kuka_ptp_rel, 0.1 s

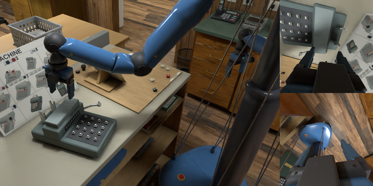R joints -1 -37 131 0 -94 1, 209 -214 876, 0 0 -100, 0 -100 0, 94. L joints 70 30 85 2 -111 63, 270 714 1009, 6 5 -100, 74 67 8, 74. Torso joints 760. Base. Camera -570 817 1636, 69 -38 -62, -46 -89 3

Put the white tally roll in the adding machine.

R: PTP_REL {A1 -0.28, A2 -0.07, A3 0.07, A4 -0.04, A5 0.03, A6 0.28}
L: PTP_REL {A1 -2.65, A2 -0.98, A3 2.75, A4 0.37, A5 -0.38, A6 2.64}
